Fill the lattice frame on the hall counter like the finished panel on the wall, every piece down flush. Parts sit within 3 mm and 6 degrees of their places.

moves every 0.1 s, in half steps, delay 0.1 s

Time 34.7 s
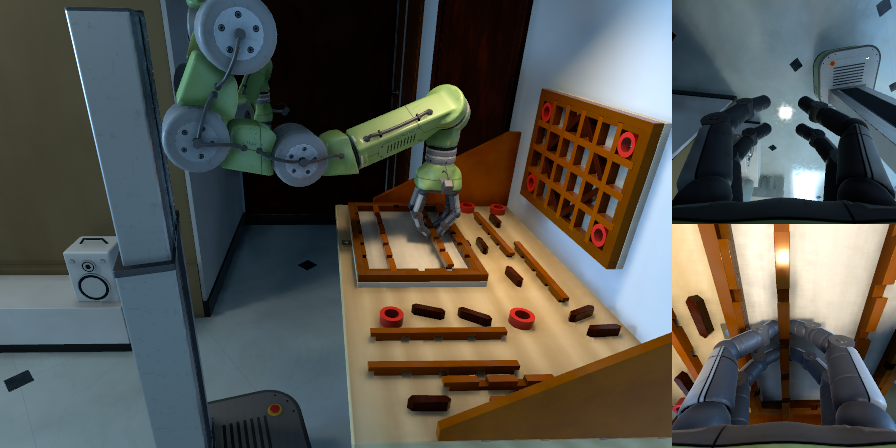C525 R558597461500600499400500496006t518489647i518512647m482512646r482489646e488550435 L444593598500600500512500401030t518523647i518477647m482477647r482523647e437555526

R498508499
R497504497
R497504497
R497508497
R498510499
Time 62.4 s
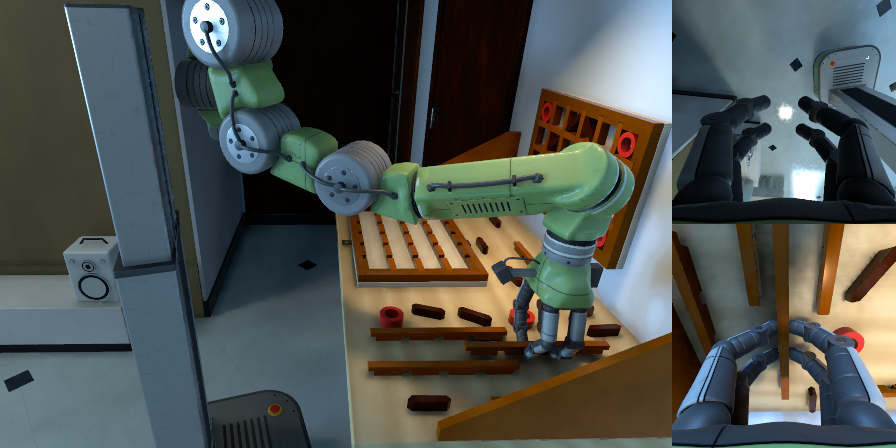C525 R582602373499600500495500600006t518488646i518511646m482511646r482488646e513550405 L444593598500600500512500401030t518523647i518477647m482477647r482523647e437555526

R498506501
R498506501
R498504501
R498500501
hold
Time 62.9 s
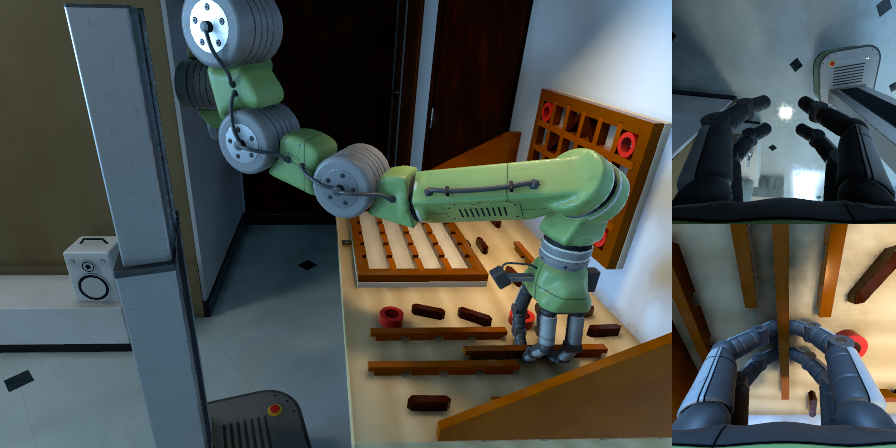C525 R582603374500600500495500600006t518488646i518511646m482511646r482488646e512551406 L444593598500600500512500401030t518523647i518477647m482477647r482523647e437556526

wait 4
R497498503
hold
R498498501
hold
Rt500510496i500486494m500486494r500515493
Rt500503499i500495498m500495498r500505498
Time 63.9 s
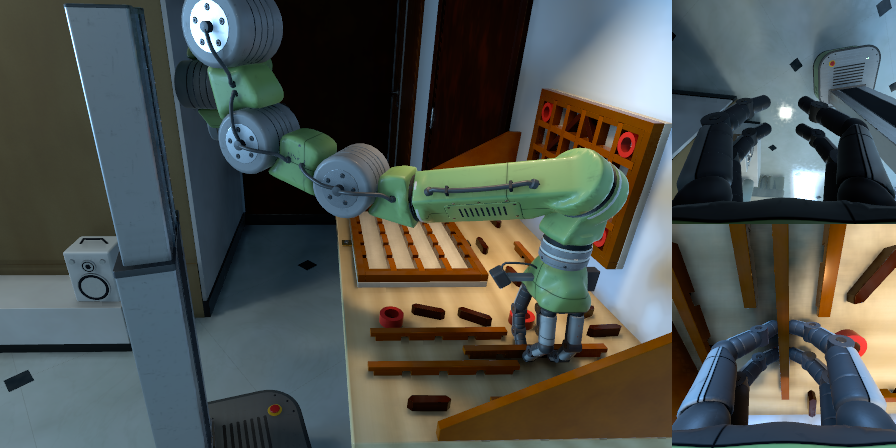C525 R582603374500600499495501600006t518488646i518511646m482511646r482488646e512551406 L444593598500600500512500401030t518523647i518477647m482477647r482523647e437556526

Rt500499500i500501500m500501500r500499500
Rt500499500i500501500m500501500r500499500
Rt500498500i500502500m500502500r500499500
Rt500498500i500502500m500502500r500498500
Rt500494500i500507500m500507500r500494500
Rt500489500i500513500m500514500r500489500
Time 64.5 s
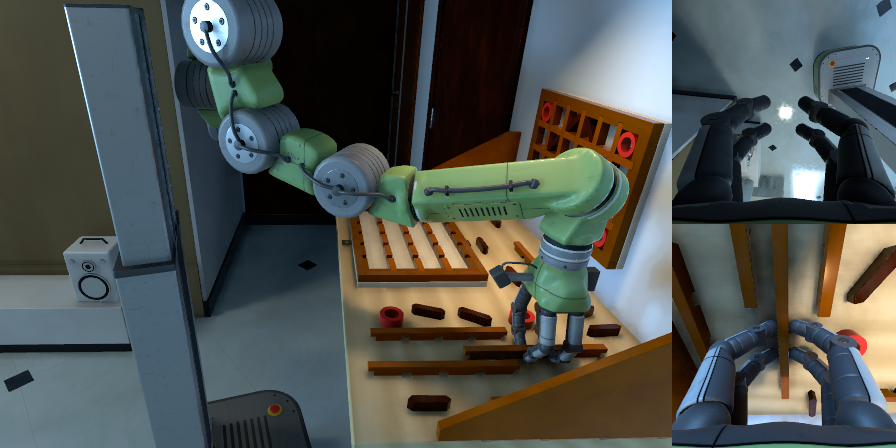C525 R582603374500600499495501600012t518485646i518513646m482513646r482486646e512551406 L444593598500600500512500401030t518523647i518477647m482477647r482523647e437556526

Rt500490500m500512500
Rr500493500
Rm500503500
hold
hold
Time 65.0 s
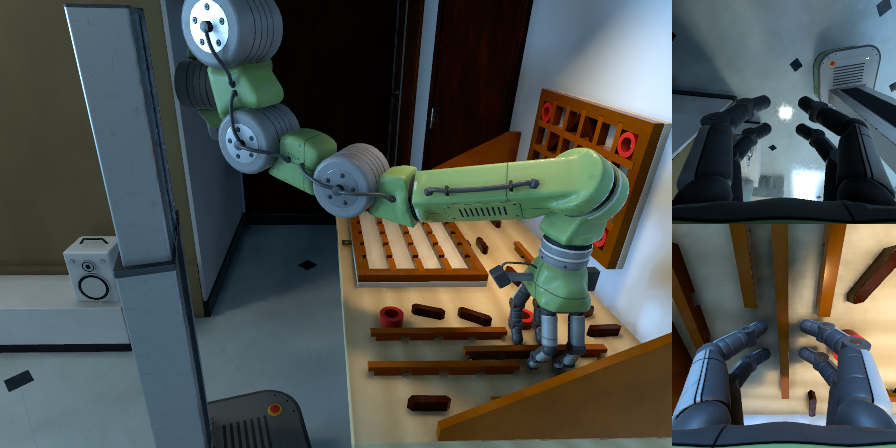C525 R582603374500600499495501600036t518474646i518526646m482526646r482475646e512551406 L444593598500600500512500401030t518523647i518477647m482477647r482523647e437556526

hold
R498474501t500504500i500496500m500496500r500504500
R498452501
R496452501t500504500i500496500
R496466499t500504500i500496500m500496500r500504500
Rt500504500i500496500m500496500r500504500
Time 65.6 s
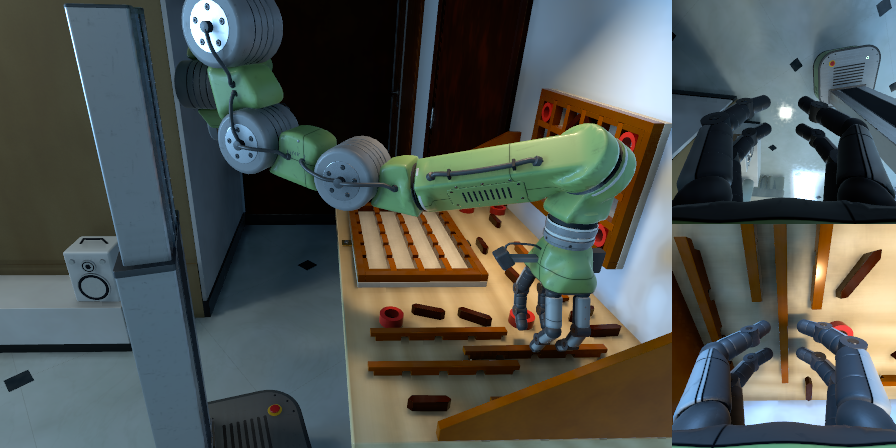C525 R582595374500600499495501600028t518478646i518522646m482522646r482478646e513548406 L444593598500600500512500401030t518523647i518477647m482477647r482523647e437556526

R498498501t501500500i500500501m500500501r500500501
Rt500504499i500494499m500494499r500506499
Rt500501500i500498500m500499500r500501500
Rt500503499i500494498m500494498r500505498
Rt500508498i500488496m500488496r500512496
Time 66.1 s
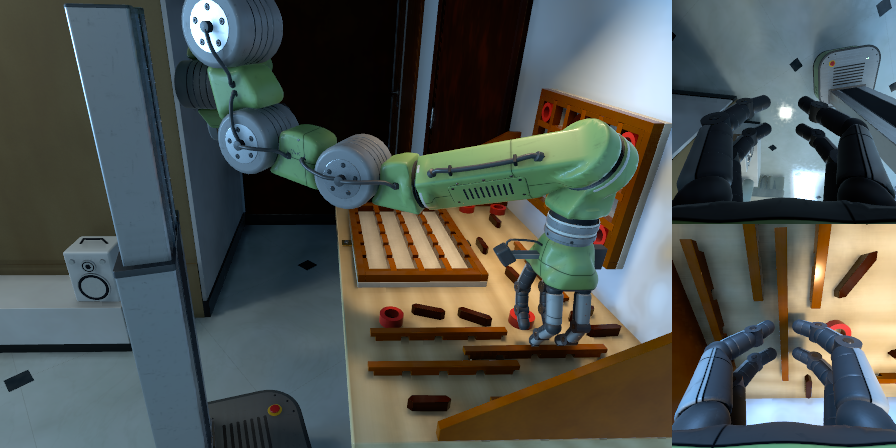C525 R582595374500600499495501600019t519483646i518517646m482518646r482483646e513547405 L444593598500600500512500401030t518523647i518477647m482477647r482523647e437556526

Rt500499501i500501501m500501501r500499501
Rm500504502
hold
hold
hold
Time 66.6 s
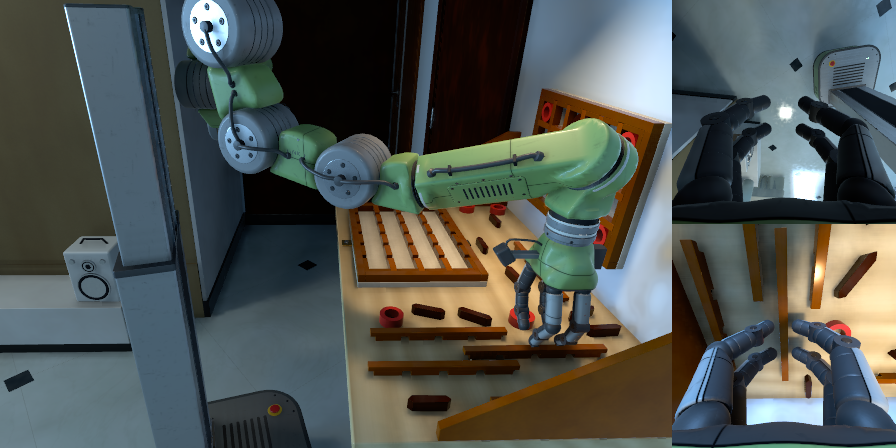C525 R582595374500600499495501600019t519482647i518517647m482518647r482483647e513547405 L444593598500600500512500401030t518523647i518477647m482477647r482523647e437556526

hold
R496516499
R492534500
R494540500
R496534499
R498518501
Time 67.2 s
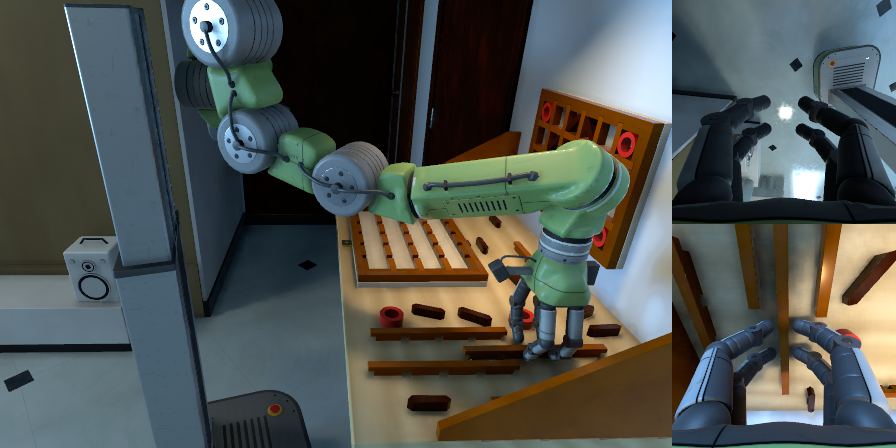C525 R581602374500600500495500600020t519482647i518518647m482518647r482482647e512550406 L444593598500600500512500401030t518523647i518477647m482477647r482523647e437556526

hold
hold
Rt500503500i500497500m500497500r500503500
Rt500506500i500495500m500495500r500505500
Ri500495500m500495500r500505500
Rt500506500i500494500m500495500r500505500
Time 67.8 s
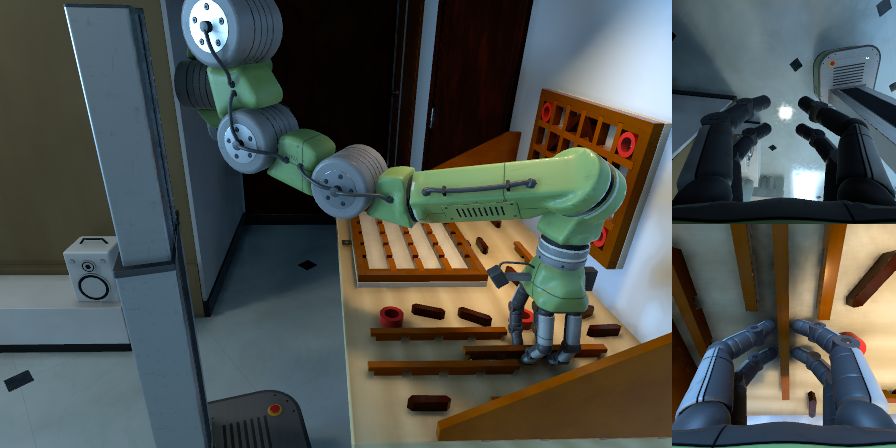C525 R581603374500600499495501600015t519484647i518516647m482516647r482484647e512551406 L444593598500600500512500401030t518523647i518477647m482477647r482523647e437556526

Rt500506500i500494500m500495500r500505500
Rt500501500i500499500m500499500r500506500
Rt500505498i500492497m500492497r500508497
Rt500510495i500484493m500485493r500514493
R498498501t500515492i500478489m500478489r500519489
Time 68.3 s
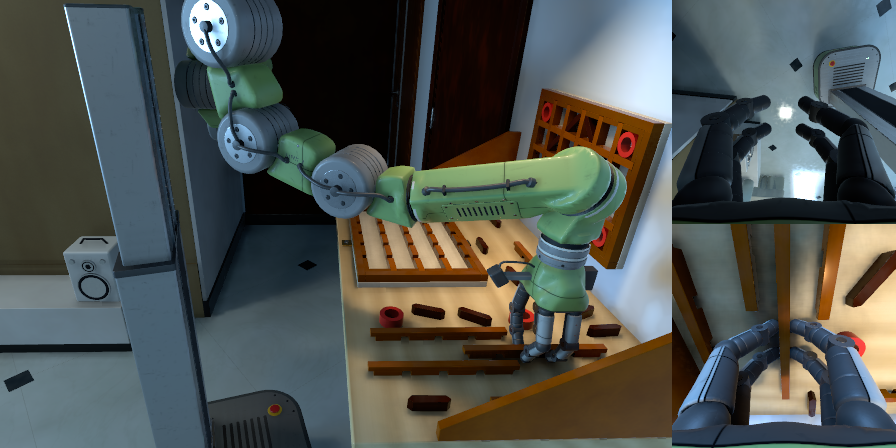C525 R581603374500600499495501600009t519488647i518513648m482513647r482488648e512551406 L444593598500600500512500401030t518523647i518477647m482477647r482523647e437556526

R498476501t500514493m500479490
R497452503r500518491
R491448519500500500500
R483460545
R474476573
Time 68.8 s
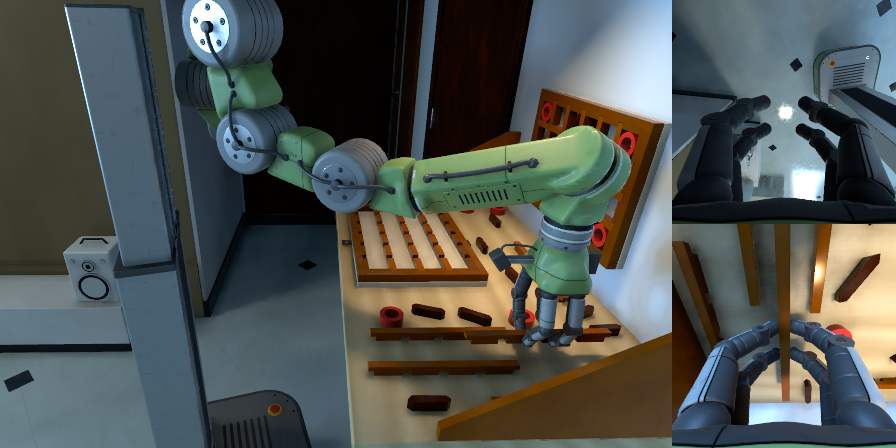C525 R580596375500600500495500600006t519490646i518512647m482512646r482489646e511549407 L444593598500600500512500401030t518523647i518477647m482477647r482523647e437556526

R468488594
R465496603
R465498603
R465500603
R465500603e457500538
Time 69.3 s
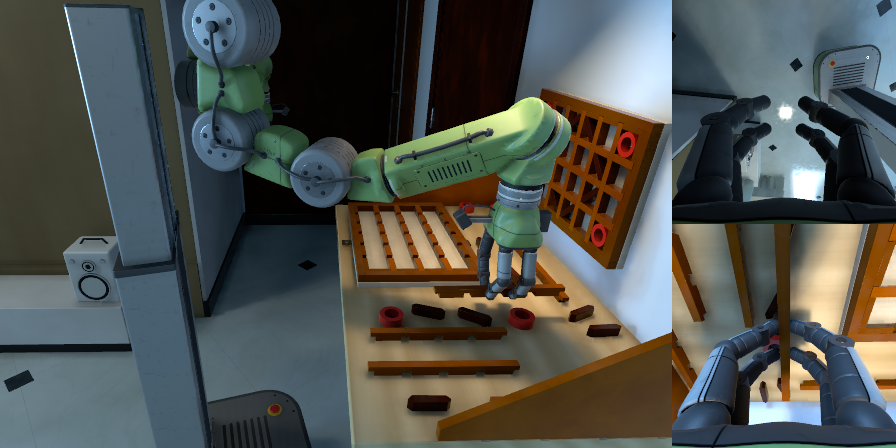C525 R573593399501600499495501600006t519490646i518512647m482512646r482489646e501552418 L444593598500600500512500401030t518523647i518477647m482477647r482523647e437556526

R465500603e458496534
R465500603e461496531
R465502603e466498527
R465500603e472502523
R464500601e477506522
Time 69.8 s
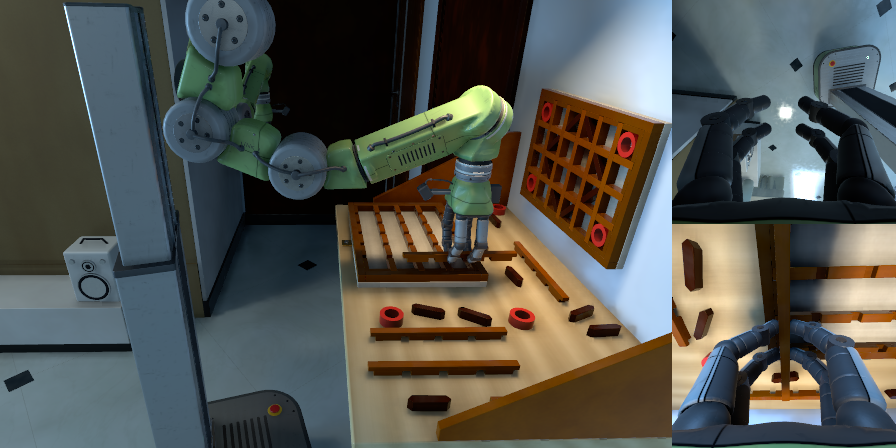C525 R563593427500600499495501600006t519490646i518512647m482512646r482489646e489552427 L444593598500600500512500401030t518523647i518477647m482477647r482523647e437555526

R466500600e481506520
R467500602e485496519
R464500601e489496520
R464498601e496502520
R464500601e501500523
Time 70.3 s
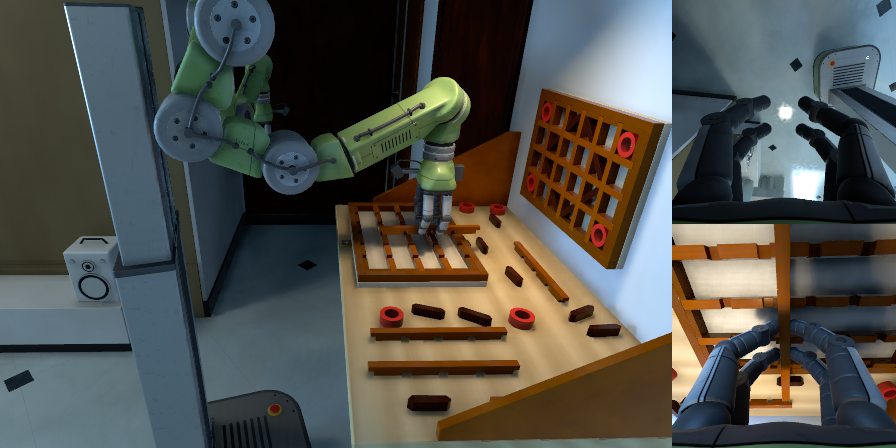C525 R554593455501600499495501600006t519490646i518512647m482512646r482489646e484553433 L444593598500600500512500401030t518523647i518477647m482477647r482523647e437555526

R466498600e504496526
R467500598e507498529
R472504586
R477508568
R486508536
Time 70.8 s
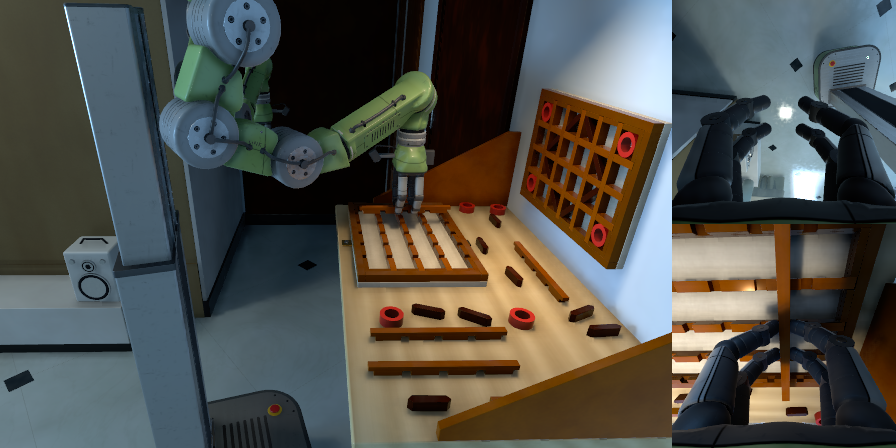C525 R546593482500600499495501600006t519490646i518512647m482512646r482489646e485553440 L444593598500600500512500401030t518523647i518477647m482477647r482523647e437555526

R494506508
hold
R499500496
hold
hold
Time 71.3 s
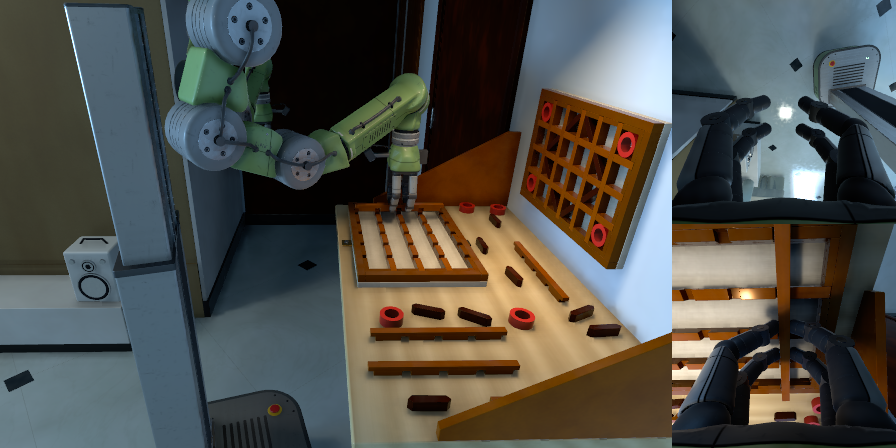C525 R544595487500600500495500600006t519490646i518512647m482512646r482489646e485554442 L444593598500600500512500401030t518523647i518477647m482477647r482523647e437555526

Rr500517492
hold
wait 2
R499500496
R498500494
hold
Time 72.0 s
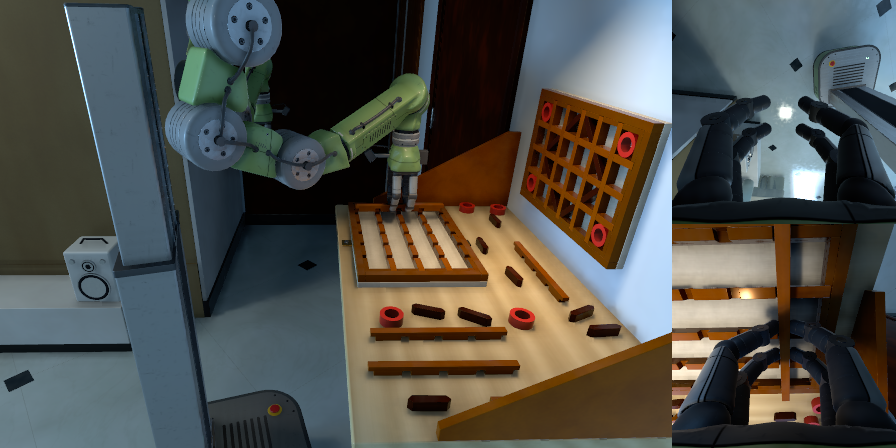C525 R544595487500600500495500600006t519490646i518512647m482512646r482489646e485554442 L444593598500600500512500401030t518523647i518477647m482477647r482523647e437555526

hold
hold
R497502497498500501500
R496508495
R499512496
R499514498
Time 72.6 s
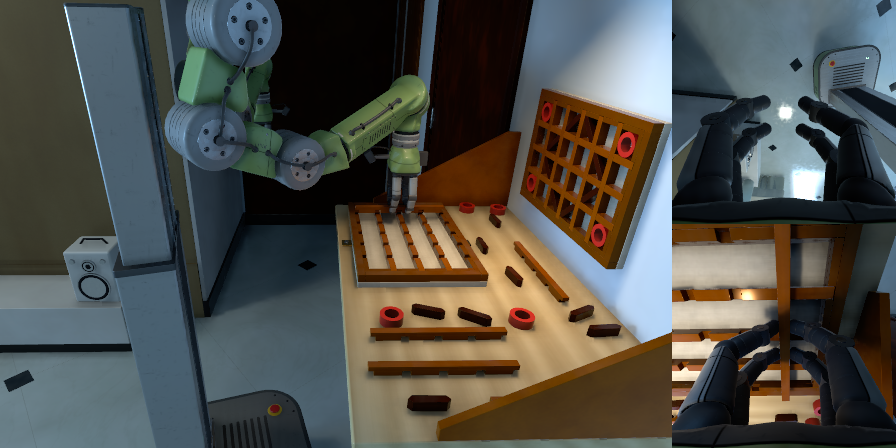C525 R544596486500600499495501600006t519490646i518512647m482512646r482489646e485554442 L444593598500600500512500401030t518523647i518477647m482477647r482523647e437555526

R499512498
R499508498
R497504497
R495506497
R495510497
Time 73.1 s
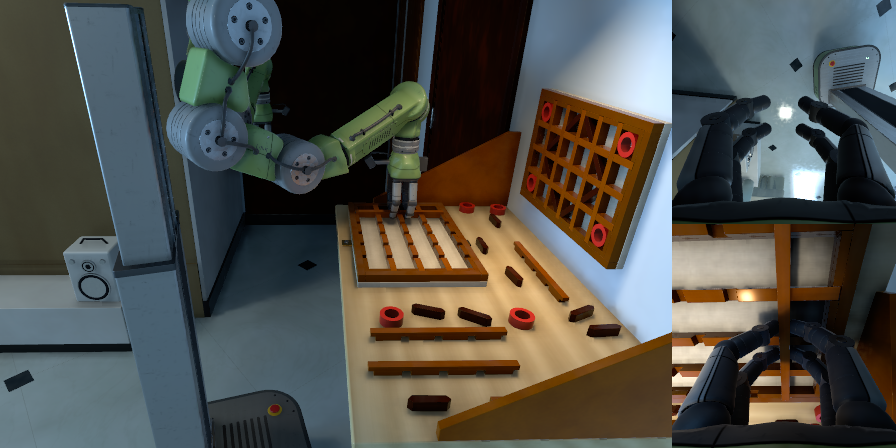C525 R544599486500600499495501600006t519490646i518512647m482512646r482489646e485556441 L444593598500600500512500401030t518523647i518477647m482477647r482523647e437555526

R497512497
R497508497
hold
hold
Rt500510496i500484493m500485493r500513495
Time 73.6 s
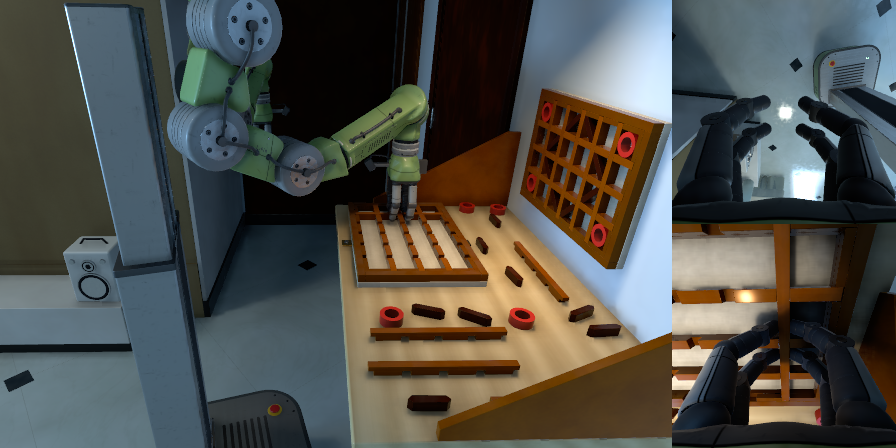C525 R544600486500600499495501600006t519489646i518512646m482511646r482489646e485557441 L444593598500600500512500401030t518523647i518477647m482477647r482523647e437555526

R497500497t500503499i500494498m500495498r500505499
Rt500499500i500501500m500501500r500499500
Rt500499500i500501500m500501500
R497500497t500498500i500501500m500501500r500498500
Rt500498500i500502500m500502500r500498500
Rt500494500i500505500m500505500r500494500
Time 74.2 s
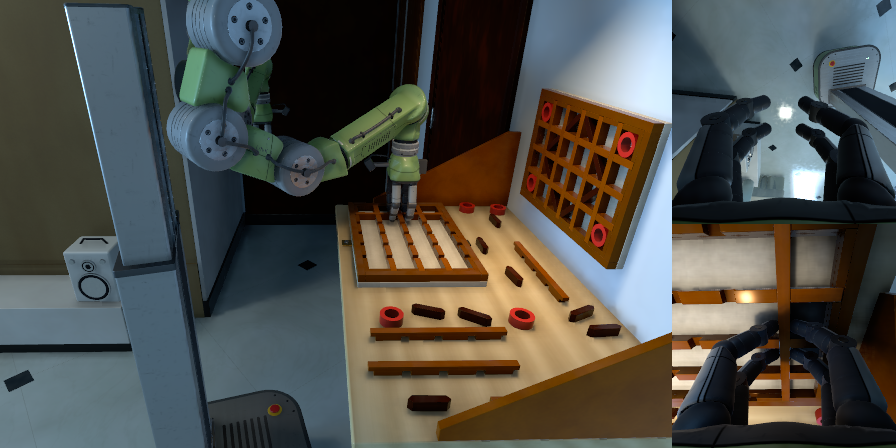C525 R544600486500600499495501600011t519487647i518514647m482514647r482487647e485557441 L444593598500600500512500401030t518523647i518477647m482477647r482523647e437555526

Rt500489500i500512500m500513500r500489500
Rt500489500i500515500m500516500r500488500
Ri500515499m500515500
Ri500511499m500511500
Ri500504500
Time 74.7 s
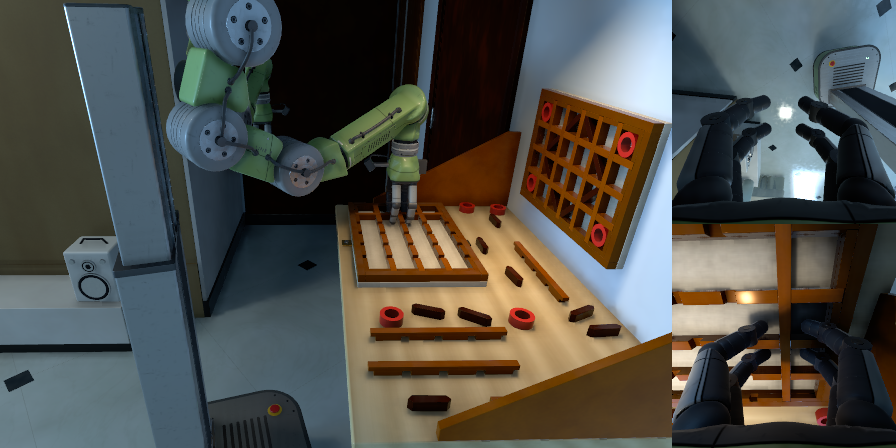C525 R544600486500600499495501600038t519475647i518529646m482529646r482475646e485557441 L444593598500600500512500401030t518523647i518477647m482477647r482523647e437555526

Ri500497501
Ri500495501m500501500
R498496499t500504500i500498500r500503500
R498484499t500506500i500494500m500492501r500505500
R502470493i500490500m500489501
